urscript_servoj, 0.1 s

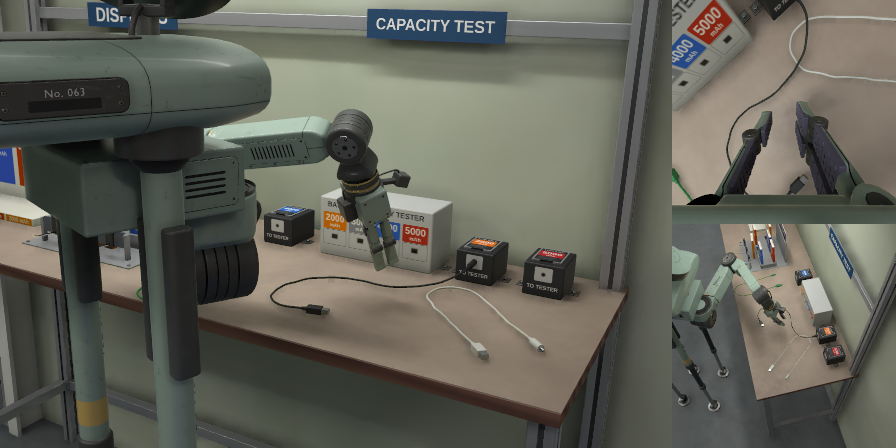R joints -82 98 68 135 92 90 -37, 631 98 945, 40 10 -91, -24 -95 -21, 30. Torso joints 617. Base. Camera -248 -858 1375, 60 75 -28, 78 -63 2
servoj([-1.4365, 1.7098, 1.1954, 2.3526, 1.6013, 1.5742, -0.6510])
rq_move(191)
set_torso([0.617])
set_base([0.000, 0.000, 0.0000])

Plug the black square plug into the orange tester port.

servoj([-1.5308, 1.6898, 1.1610, 2.4093, 1.5333, 1.6004, -0.4602])
set_base([0.000, 0.000, 0.0003])
